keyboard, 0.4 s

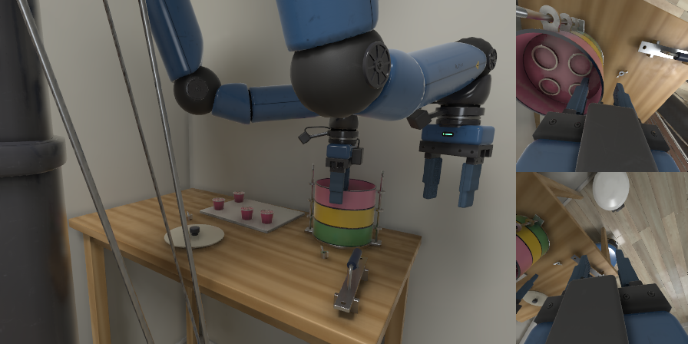R 335 135 524, 0 100 0, 51 0 -86, 50. L 193 185 700, 0 100 0, -45 0 -89, 48. Base. Camera 317, 0 19 98, 100 -2 0

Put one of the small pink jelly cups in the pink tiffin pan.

L> r15 z3
